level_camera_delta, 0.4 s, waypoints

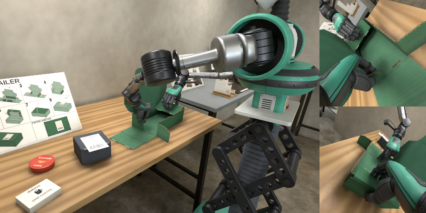R 103 459 1164, -10 98 -15, -56 -18 -81, 51, tips 15 13 125, 21 79 126, 4 79 126, -13 80 122, -28 82 109. L -68 483 999, -19 97 14, -65 -1 -76, 0, tips 15 -40 123, 23 -52 125, 6 -51 123, -10 -43 56, -22 -42 51. Base. Camera 1308, 2 36 93, 100 -6 0

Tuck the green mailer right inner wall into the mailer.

R505526506510500493498t500501500i500500500m500500500r500500499l500500500 L499503500500500499500t506462477i495521489m499516490r500500500l501501500 B500500500
